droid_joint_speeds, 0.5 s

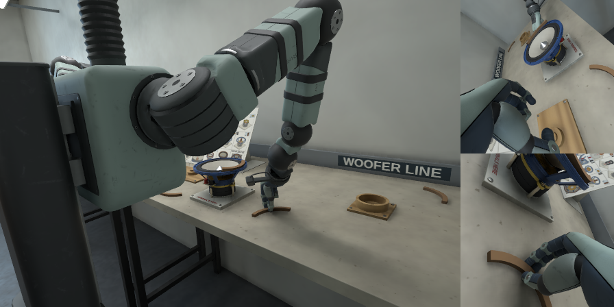R joints 125 13 10 127 -17 22 -62, 409 -93 13, 2 -1 -100, 63 78 1, 6, tips 13 29 104, 20 47 105, 5 48 105, -8 34 53. L joints 170 64 0 102 39 -49 -122, 412 379 171, 1 0 -100, -34 94 0, 27, tips 13 -12 91, 13 -66 92, 5 -37 62, -9 -34 55. Torso joints 742. Base. Camera -172 -507 351, 70 67 -23, 68 -73 -7

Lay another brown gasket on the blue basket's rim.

[0.40, -0.05, 0.06, 0.13, 0.10, -0.22, 0.21, 1.00, 0.000, 0.000, 0.000, 0.000, -0.003, -0.001, 0.000, -0.004, -0.001, 0.000, 0.000, -0.005, 0.00, 0.00, 0.00, 0.00, 0.00, 0.00, 0.00, 0.66, 0.000, 0.000, 0.000, 0.000, 0.000, 0.000, 0.000, 0.000, 0.000, 0.000, 0.000, 0.000, 0.000, 0.000, 0.000, 0.000]
